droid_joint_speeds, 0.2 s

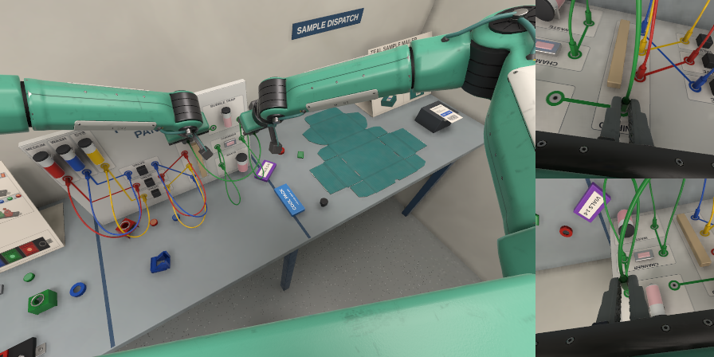R joints 101 27 -116 98 -119 48 -112, 694 -66 283, 54 19 -82, -33 94 0, 10. L joints 99 22 -119 91 -120 66 -79, 719 132 256, 54 19 -82, -34 94 0, 10. Torso joints 775. Base. Camera 128 -14 760, 62 -10 -78, -17 -99 0

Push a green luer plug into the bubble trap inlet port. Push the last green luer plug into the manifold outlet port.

[-0.01, -0.01, 0.00, -0.02, 0.01, -0.01, -0.01, 1.00, -0.02, -0.01, -0.02, -0.07, -0.08, -0.03, 0.01, 1.00, 0.000, 0.000, 0.000, 0.00]
